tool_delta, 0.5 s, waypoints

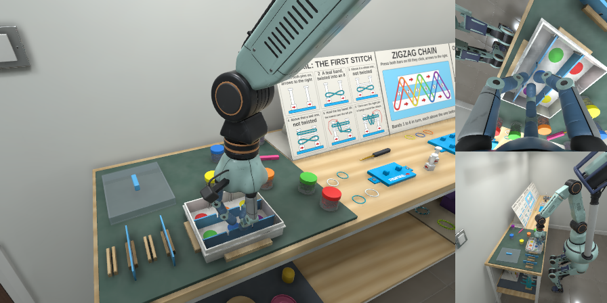R 22 379 381, 0 100 -4, -42 4 91, 11, tips 0 -14 147, 11 7 146, -12 7 146. Base. Camera 440, 0 51 86, 100 0 0

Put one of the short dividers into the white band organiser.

R552525472499499435501t500499499i501500500m500500500 B500500500
